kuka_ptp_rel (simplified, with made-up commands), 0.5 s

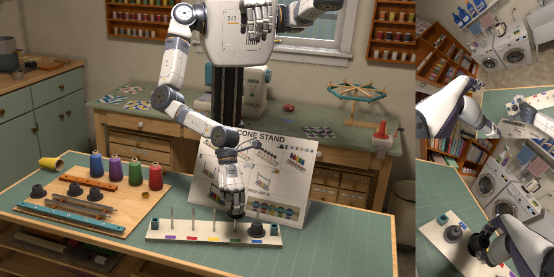R joints 34 16 -44 69 12 -56 40, 652 -130 114, 1 3 -100, 100 -1 1, 31, tips 15 21 125, 23 68 126, 6 67 125, -10 43 56, -22 42 51. L joints 111 2 -77 78 71 -98 73, 558 -96 634, 0 0 -100, -100 0 0, 96, tips 15 12 123, 21 -106 124, 4 -106 125, -13 -107 122, -28 -104 102. Torso joints 925. Base. Camera 1739 -423 840, -90 16 -40, 17 99 2

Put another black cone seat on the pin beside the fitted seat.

R: PTP_REL {A1 -0.63, A2 -3.73, A3 -0.46, A4 -11.82, A5 -2.58, A6 9.87, A7 0.17}
R: GRIP(16.5)
L: PTP_REL {A1 0.02, A2 -0.04, A3 0.00, A4 0.02, A5 0.00, A6 -0.03, A7 0.05}
